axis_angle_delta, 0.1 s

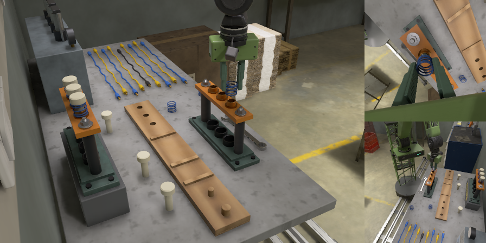R 649 83 192, 0 0 -100, 90 44 0, 30. Base. Camera 467 866 600, 32 -78 -53, -93 -36 -4

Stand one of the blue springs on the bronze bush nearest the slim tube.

position: 0.0 -0.1 -0.7; rotation: -0.59 0.80 0.05 0.1; gripper: 2.2
base: 0.0 0.0 0.0
